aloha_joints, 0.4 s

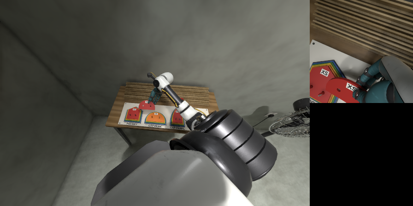R joints 9 29 100 49 -93 64, 431 -283 106, -19 75 -64, 60 -43 -68, 0, tips 18 41 124, 22 56 126, 6 52 126, -12 50 121, -27 49 109. Torso joints 427. Base. Head -37 55. Camera 51 -48 727, 46 -35 -82, -60 -80 0
[0.161, 0.510, 1.754, 0.854, -1.628, 1.111, 0.00, 0.018, 0.041, 0.124, 0.022, 0.056, 0.126, 0.006, 0.052, 0.126, -0.012, 0.050, 0.121, -0.027, 0.049, 0.109, 0.427, 0.000, 0.000, 0.000, -0.645, 0.953]

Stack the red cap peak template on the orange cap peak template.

[0.075, 0.689, 1.681, 1.258, -1.668, 1.163, 0.00, 0.020, 0.079, 0.101, 0.019, 0.029, 0.112, 0.005, 0.037, 0.117, -0.011, 0.048, 0.120, -0.027, 0.050, 0.109, 0.427, 0.000, 0.000, 0.000, -0.644, 0.953]
